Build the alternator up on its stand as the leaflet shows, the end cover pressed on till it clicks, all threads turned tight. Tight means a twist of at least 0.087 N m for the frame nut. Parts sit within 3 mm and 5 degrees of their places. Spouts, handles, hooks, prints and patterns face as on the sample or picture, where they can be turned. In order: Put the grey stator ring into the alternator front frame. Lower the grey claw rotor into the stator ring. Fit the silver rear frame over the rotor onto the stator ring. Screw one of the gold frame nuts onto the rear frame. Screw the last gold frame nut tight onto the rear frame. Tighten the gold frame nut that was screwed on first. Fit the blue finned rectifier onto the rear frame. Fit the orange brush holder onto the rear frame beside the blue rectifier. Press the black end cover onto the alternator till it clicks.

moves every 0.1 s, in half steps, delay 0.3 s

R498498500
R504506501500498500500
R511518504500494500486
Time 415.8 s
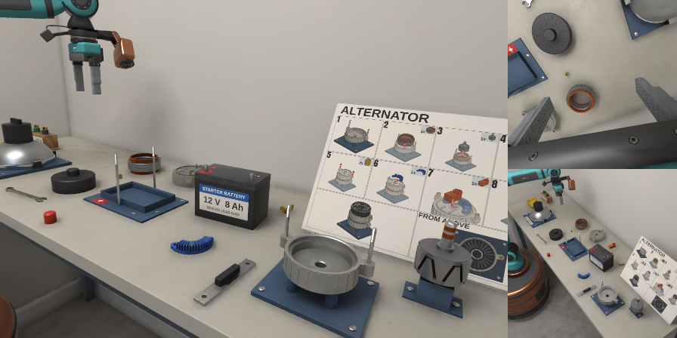C517 R381519482500600500427500568110

R527538507500488500500
R542556513500482500500
R556574517500478500500
R565588521500474500500
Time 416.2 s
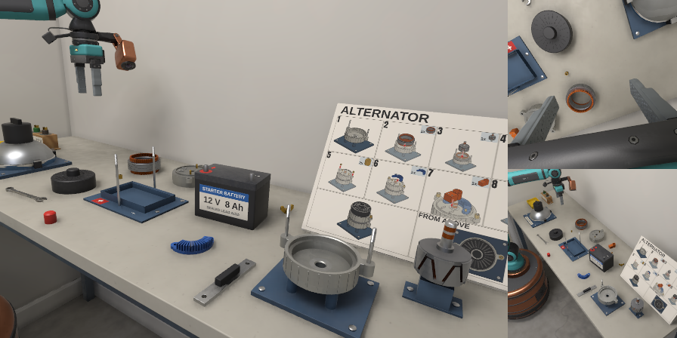C517 R383522483500600500425500566096

R571596522500472500500
R573598523500470498500
R573600521500470498500
R571598520500470498500
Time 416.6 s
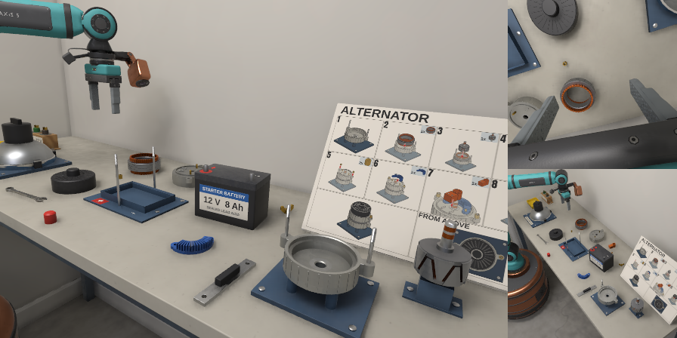C517 R394537487499600500416500554096

R567592520500472500500
R561582520500474500500
R548566516502480500500
R535548511502486498500
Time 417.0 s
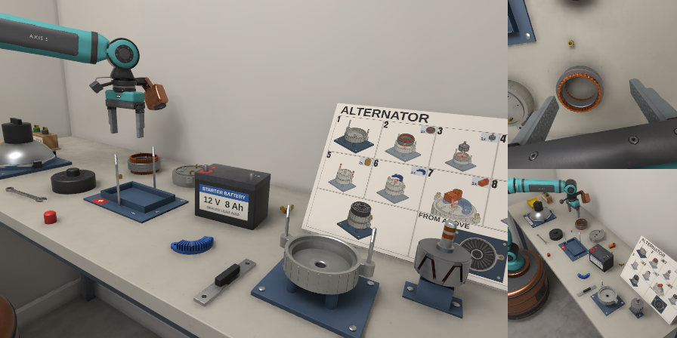C517 R407555490500600500407500538096

R519528506500492498500
hold
hold
hold
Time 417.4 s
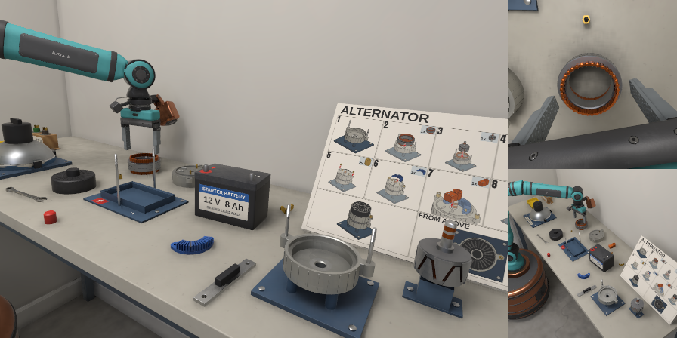C517 R414565493500600500404500528096

hold
hold
hold
R496496499
R496494499
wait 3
R500510500
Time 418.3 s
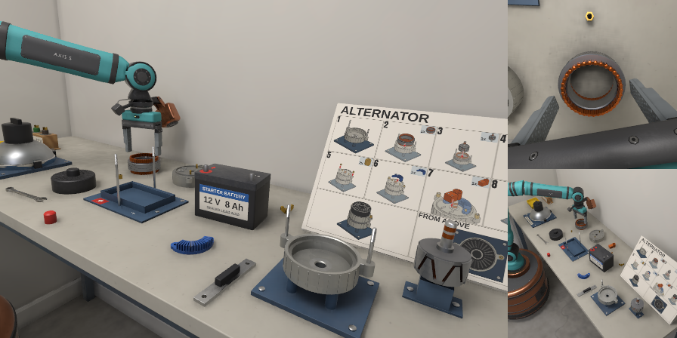C517 R414565493500600500404500528096

R500520500
R500526500
R498524500
hold
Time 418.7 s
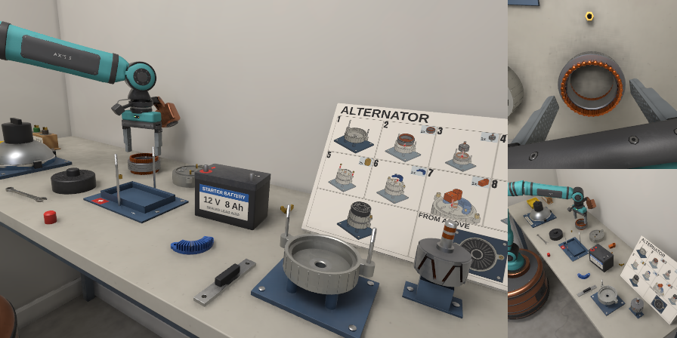C517 R414566493500600500404500528096

R498506500
hold
R498498502500500500460
R498498502500500500460
